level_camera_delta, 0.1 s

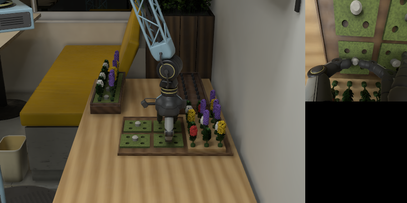R 60 751 1415, 0 100 0, 0 0 100, 17, tips 0 -24 158, 30 125 157, 0 17 160, -30 125 157. Base. Camera 780, 0 39 92, 100 0 0

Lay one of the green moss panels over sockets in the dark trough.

R500499500500500500498t500502499i500500500m500498498r500500500 B500500500
